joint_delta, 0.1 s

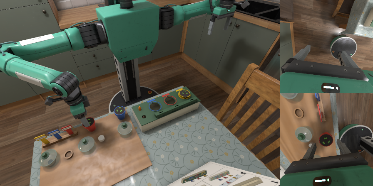R joints 112 79 -115 123 -88 85 -46, 446 -403 105, 0 1 -100, -100 2 0, 73. L joints 95 91 -62 129 112 -116 42, 338 441 286, 0 1 -100, 0 -100 -1, 110. Torso joints 518. Camera 913 -303 635, -66 26 -71, 42 91 -6

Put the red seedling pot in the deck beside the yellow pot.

R494499498501493494503500
